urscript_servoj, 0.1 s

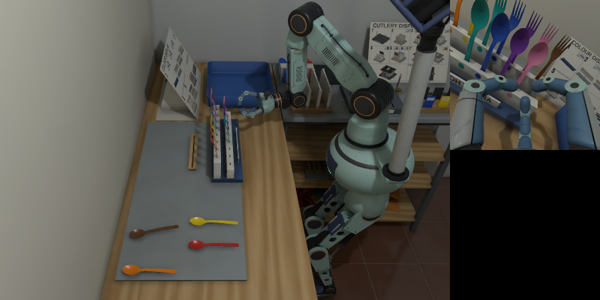R joints 42 46 136 -53 -88 87, 457 -168 979, 97 19 -14, 20 -98 1, 25, tips 0 -21 133, 17 10 133, -18 10 132. Torso joints 303. Base. Camera 531 1266 1973, -1 -76 -65, -100 0 2
servoj([0.7311, 0.7972, 2.3671, -0.9252, -1.5435, 1.5190])
rq_move(210)
set_thumb([0.000, -0.021, 0.133])
set_index([0.017, 0.010, 0.133])
set_middle([-0.018, 0.010, 0.132])
set_torso([0.303])
set_base([0.000, 0.000, 0.0000])

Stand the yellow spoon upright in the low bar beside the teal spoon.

servoj([0.7282, 0.7962, 2.3695, -0.9226, -1.5441, 1.5168])
set_index([0.018, 0.010, 0.133])
set_middle([-0.019, 0.010, 0.133])
set_base([0.000, 0.002, 0.0000])
